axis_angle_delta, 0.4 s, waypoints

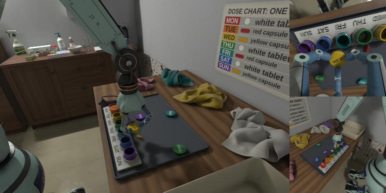R 364 -94 843, 0 0 -100, 83 55 0, 37, tips 0 -27 132, 23 13 132, -23 13 132. Camera 157 -511 1220, 47 74 -48, 83 -56 -6

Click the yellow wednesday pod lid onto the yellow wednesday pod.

position: -0.3 10.2 0.5; rotation: 0.03 0.02 1.00 13.5; gripper: 2.2; thumb: 0.0 0.3 -0.2; index: -0.6 -0.3 -0.3; middle: 0.6 -0.3 -0.3
